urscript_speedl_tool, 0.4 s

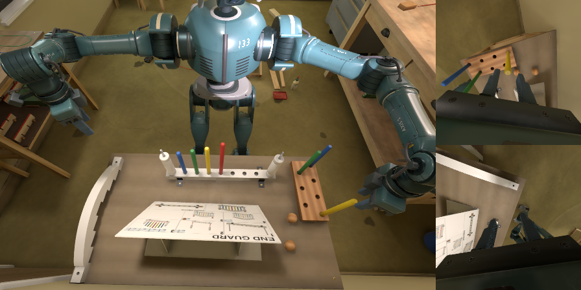R -392 477 345, 0 100 1, -49 -1 87, 48. L 405 541 140, 0 100 0, -51 0 -86, 35. Base. Camera 807, 0 87 50, 100 -1 0

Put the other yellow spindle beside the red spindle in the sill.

speedl(in_tool([0.000, 0.000, 0.000, 0.00, 0.00, 0.00]), a=5) # right
rq_move(144) # right
speedl(in_tool([0.002, -0.001, 0.068, 0.00, 0.00, 0.00]), a=5) # left
rq_move(195) # left
set_base([0.000, 0.000, 0.000])
